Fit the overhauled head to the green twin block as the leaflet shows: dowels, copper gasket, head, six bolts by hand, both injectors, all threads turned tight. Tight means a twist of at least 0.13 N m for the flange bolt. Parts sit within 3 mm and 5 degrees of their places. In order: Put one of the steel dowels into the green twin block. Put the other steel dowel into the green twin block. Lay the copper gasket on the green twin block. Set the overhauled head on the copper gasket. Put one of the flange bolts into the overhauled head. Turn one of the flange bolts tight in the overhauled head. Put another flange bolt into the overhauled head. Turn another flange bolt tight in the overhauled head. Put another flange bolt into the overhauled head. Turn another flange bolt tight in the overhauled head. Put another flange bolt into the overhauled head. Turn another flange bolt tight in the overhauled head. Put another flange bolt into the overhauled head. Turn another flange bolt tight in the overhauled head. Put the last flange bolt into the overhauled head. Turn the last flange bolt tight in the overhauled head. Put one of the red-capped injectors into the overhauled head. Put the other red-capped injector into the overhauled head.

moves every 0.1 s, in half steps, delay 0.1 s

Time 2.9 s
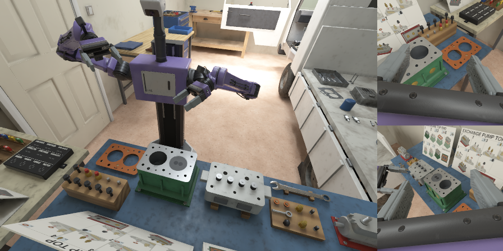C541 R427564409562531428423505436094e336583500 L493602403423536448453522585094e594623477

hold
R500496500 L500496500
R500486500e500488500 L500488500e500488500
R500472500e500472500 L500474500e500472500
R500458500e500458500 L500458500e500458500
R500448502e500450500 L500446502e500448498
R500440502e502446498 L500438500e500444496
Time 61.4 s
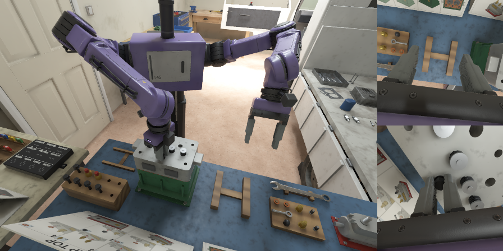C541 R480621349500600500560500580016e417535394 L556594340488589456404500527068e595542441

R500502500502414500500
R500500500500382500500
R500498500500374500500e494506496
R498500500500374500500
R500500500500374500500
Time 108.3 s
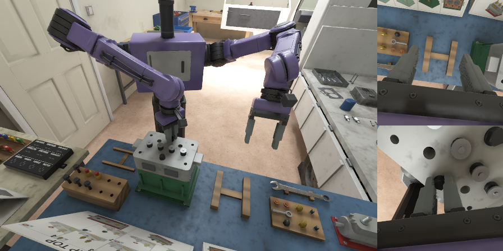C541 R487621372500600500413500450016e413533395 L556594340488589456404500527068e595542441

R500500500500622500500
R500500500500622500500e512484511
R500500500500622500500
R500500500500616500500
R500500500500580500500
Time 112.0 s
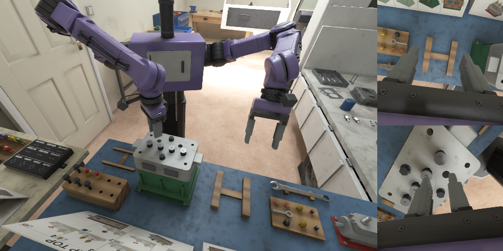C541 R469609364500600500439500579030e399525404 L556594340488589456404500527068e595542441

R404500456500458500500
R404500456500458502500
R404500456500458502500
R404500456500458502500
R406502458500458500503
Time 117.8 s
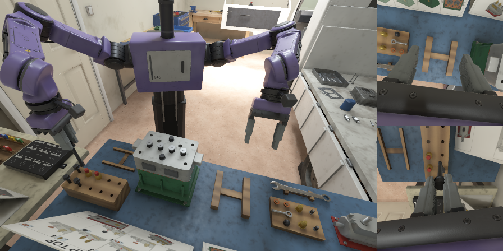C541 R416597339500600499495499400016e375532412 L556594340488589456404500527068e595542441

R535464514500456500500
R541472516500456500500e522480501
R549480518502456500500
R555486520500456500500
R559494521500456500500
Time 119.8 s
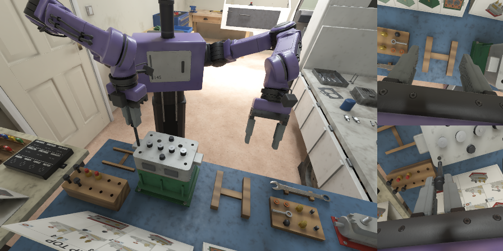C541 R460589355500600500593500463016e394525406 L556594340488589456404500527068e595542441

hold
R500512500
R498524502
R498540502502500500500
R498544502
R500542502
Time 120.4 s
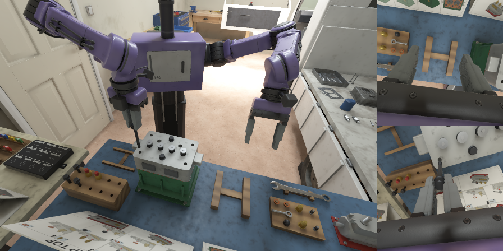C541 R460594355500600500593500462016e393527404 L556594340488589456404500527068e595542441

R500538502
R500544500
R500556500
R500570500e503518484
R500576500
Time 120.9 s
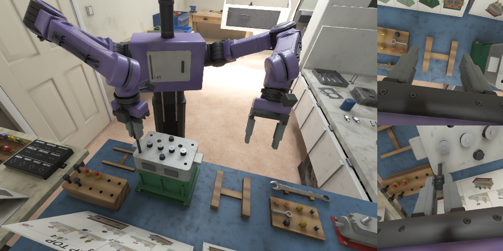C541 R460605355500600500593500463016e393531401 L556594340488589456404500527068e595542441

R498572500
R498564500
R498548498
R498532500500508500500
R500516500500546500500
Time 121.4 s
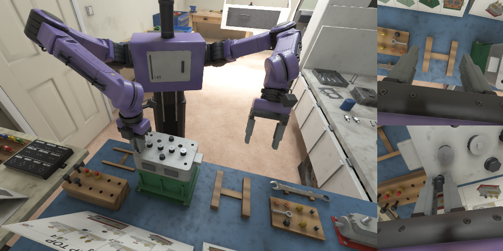C541 R460620355500600501593500462016e393536397 L556594340488589456404500527068e595542441

R498506500500590502500
R498504500500620502500
R498504500500630500500
R498504500500632500500e508488504
R498504500500632500500
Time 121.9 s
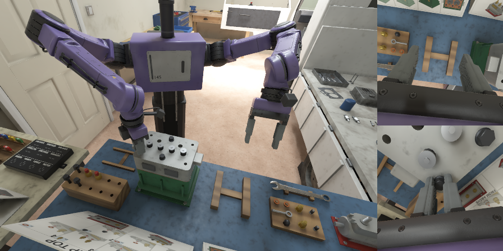C541 R460621355501600500541500409016e394535398 L556594340488589456404500527068e595542441

R498504500500632500500
R498504500500632500500
R498504500502630500500e512488505
R498504502500632500500
R498504502500632500500
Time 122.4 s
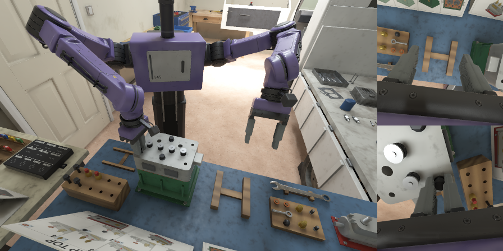C541 R460621355501600500442500418016e397532399 L556594340488589456404500527068e595542441

R498504502500632500500
R498504502502632500500
R498504502502632500500e518486507
R498504502502632500500
R498504502502632500500
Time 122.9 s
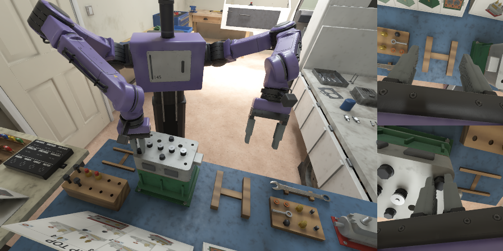C541 R460621355500600499400501509016e399529400 L556594340488589456404500527068e595542441

R498504502502632500500
R498504502500632500500
R498504502502632500500e526480509
R498502502502632500500
R498502502502632500500
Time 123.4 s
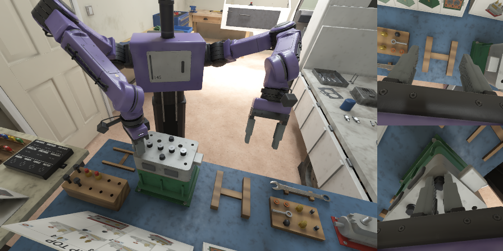C541 R460621355500600499457501590016e404525403 L556594340488589456404500527068e595542441

R498502502502630502500
R498502502502630502500
R498502502502624500500
R498502500500586500500e526486511
R498502500500534500510
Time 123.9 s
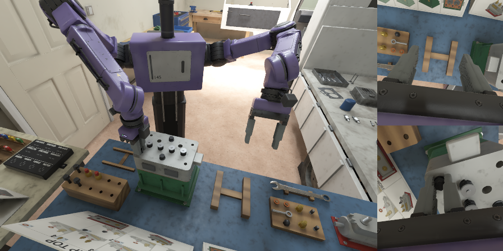C541 R460621355500600500554500584016e410521405 L556594340488589456404500527068e595542441

R498502500500466502500
R498502500500414500500
R500500500500382500500
R500500500500374500500
R500500500500374500500
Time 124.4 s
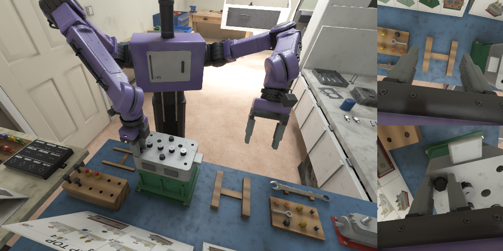C541 R459621355500600500522500598026e407523404 L556594340488589456404500527068e595542441

R500500500500374500500e480516489
R500500500500374500500
R502500500500374500500
R500500500500374500500
R500500500500374500500
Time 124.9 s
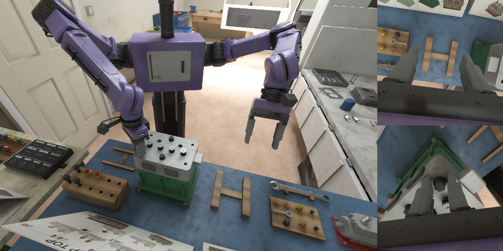C541 R460621355500600500422500563026e401528401 L556594340488589456404500527068e595542441

R500500500500374500500
R500500502500374500500e488512495
R500500500500374500500
R500498500500374500500
R500500500500374500500
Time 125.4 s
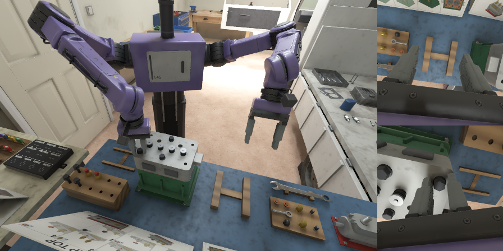C541 R460621355500600500405500468026e398531399 L556594340488589456404500527068e595542441

R500500500500374498500
R500500500500374498500e492508496
R500500500500374500500
R500500502500374500500
R500500502500374500500
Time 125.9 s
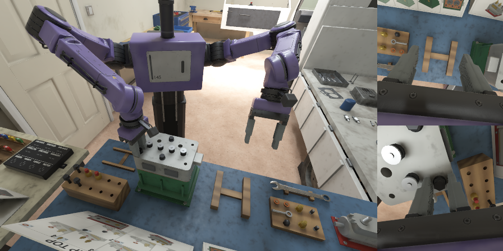C541 R460621355500600500477500403026e395533398 L556594340488589456404500527068e595542441

R500500500500374500500
R500500500500374500500
R500500500500374500500
R500500500500374500500
R500500500500374500500e500502500
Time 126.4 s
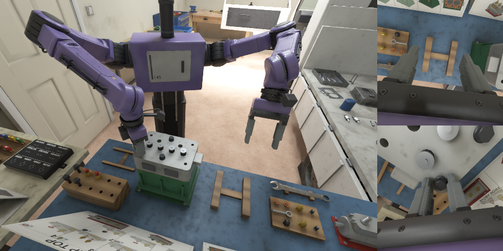C541 R460621355500600500562500422026e394536397 L556594340488589456404500527068e595542441

R500500500500382500500
R500500500500420500500
R500498500500462500500
hold
hold
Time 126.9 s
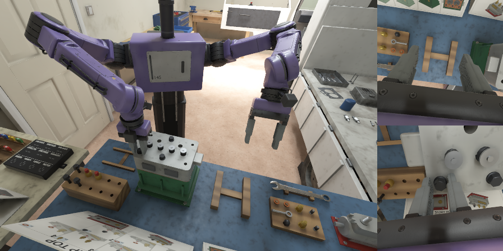C541 R460621355500600500599500486026e393536397 L556594340488589456404500527068e595542441

hold
R500500500500544500474
R500500500500590500500
R498500502500620500500
R500498502500626500500
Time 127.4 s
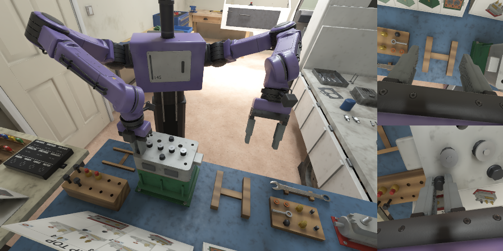C541 R460621355500600500589500454016e394536397 L556594340488589456404500527068e595542441

R500498502500626500500
R500498502500626500500e508488504
R500498500500626500500
R500498500500626500500
R500498500500626500500
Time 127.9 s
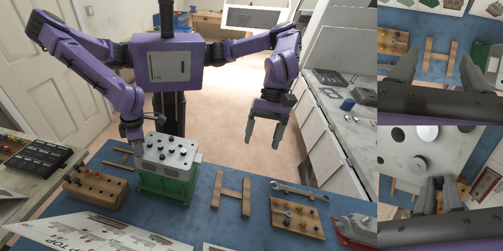C541 R460621355500600500508500400016e395534398 L556594340488589456404500527068e595542441

R498498500500626500500e508488506
R498498500500626500500
R498498500500628500500
R498498500500626500500
R498498500500626500500e512484507
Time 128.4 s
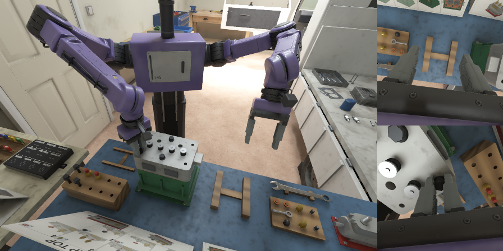C541 R460621355500600500420500440016e397532399 L556594340488589456404500527068e595542441

R498498500500626500500
R498498500500626500500
R498498500500626500500
R498498500500626500500e520480511
R498498500500626500500
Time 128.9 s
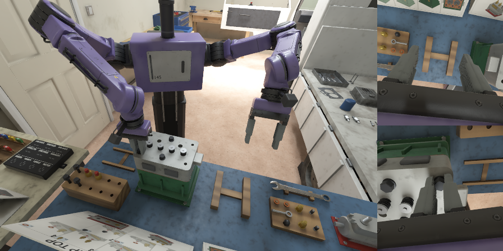C541 R460621355500600500406500535016e400529400 L556594340488589456404500527068e595542441

R498498500500628502500
R498498500500628502500
R498498500500626502500
R498498500500626500500
R498498500500626500500
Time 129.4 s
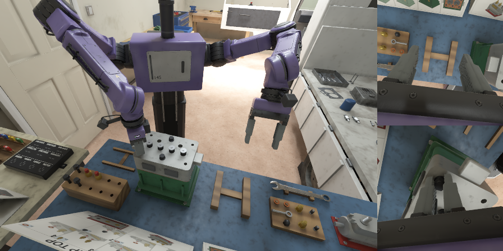C541 R460621355500600500480500598016e405525403 L556594340488589456404500527068e595542441

R498498502500626502500e531478515
R498498502500618502500
R498498502500582500500
R498496502500532500510
R498496502500466500500
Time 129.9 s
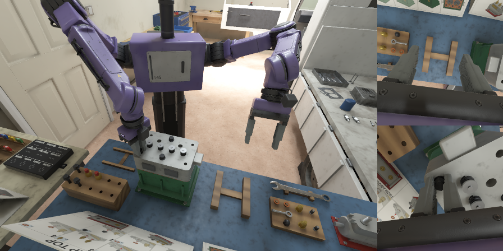C541 R460621355500600500560500580016e409521405 L556594340488589456404500527068e595542441

R498498500500414500500
R500502500500384500500
R500502498500374502500e479516487
R500500500500374502500
R500498500500374500500
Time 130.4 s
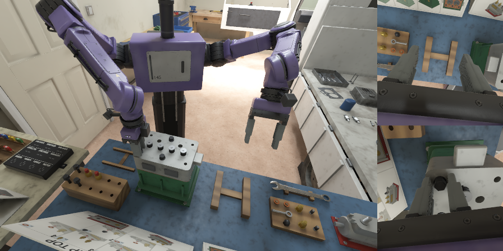C541 R459621355500600500492500600026e404525402 L556594340488589456404500527068e595542441

R500500502500374500500
R500500500500374500500
R500500500500374500500e486514493
R500500500500374500500
R500500500500374500500
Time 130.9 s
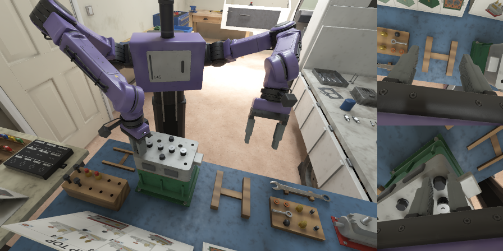C541 R459621355500600500411500546026e400529400 L556594340488589456404500527068e595542441

R500500502500374500500
R500500500500374500500
R500500500500374500500
R500500500500374500500e492510496
R500500500500374500500
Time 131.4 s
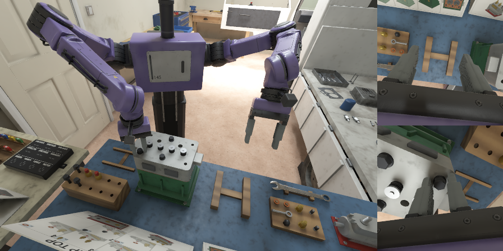C541 R460621355500600500409500459026e397532399 L556594340488589456404500527068e595542441

R500500500500374500500
R500500500500374500500
R500500500500374500500
R500500500500374500500
R500500500500374500500e496506498
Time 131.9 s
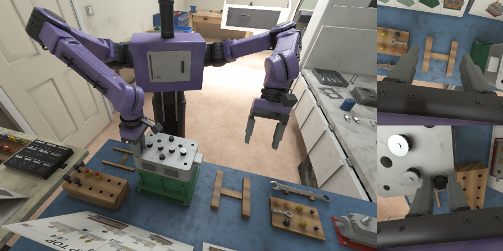C541 R460621355500600500496500400026e395535398 L556594340488589456404500527068e595542441

R500500502502374500500
R500500502502374500500
R500500500500374500500
R500498500500374500500
R500498500500382500500
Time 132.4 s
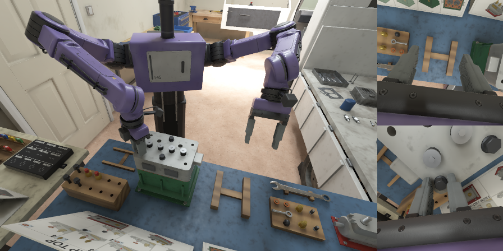C541 R460621355500600500583500444026e393537397 L556594340488589456404500527068e595542441

R500500500500420500500
R500500500500462500500
R500500500500490500500
hold
hold
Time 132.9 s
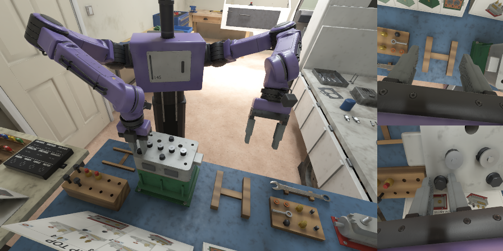C541 R460621355500600500599500486026e393537397 L556594340488589456404500527068e595542441

R500502500500546500474e506492502
R500502500500590500500
R498502500500620500500
R498502500500626500500
R498502500500626500500
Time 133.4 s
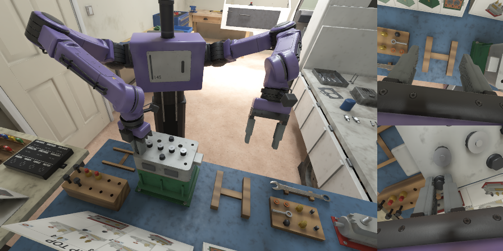C541 R460621355500600500578500437016e394536397 L556594340488589456404500527068e595542441

R498502500500626500500
R498502500500626500500e508490504
R498502500500626500500
R498502500500626500500
R498502500500626500500
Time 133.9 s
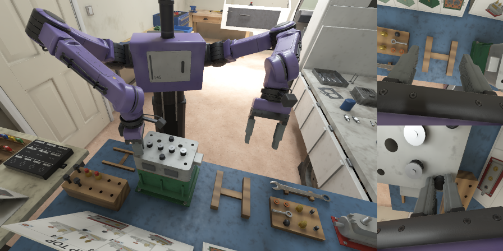C541 R460621355500600500488500401016e395534398 L556594340488589456404500527068e595542441

R498502500500626500500
R498500500500626500500e512486505
R498500500500626500500
R498500500500626500500
R498500500500628500500
